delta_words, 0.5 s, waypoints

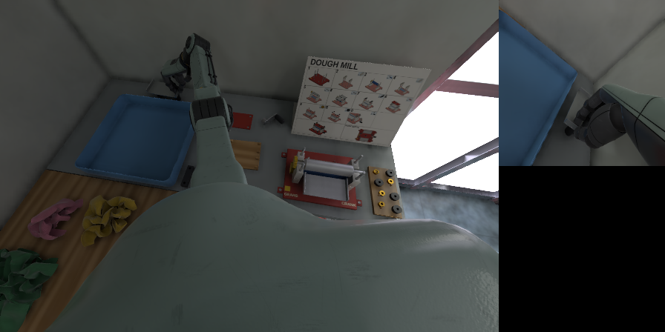R -331 628 718, -12 99 10, -96 -14 25, 0, tips 19 47 148, 30 64 150, 8 65 150, -13 50 69. Base. Camera 1501, 0 89 45, 100 0 0

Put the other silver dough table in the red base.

R right 25 up 1 away 2 ccw 2t502517494i499492497m499492496r500501498 B500500500
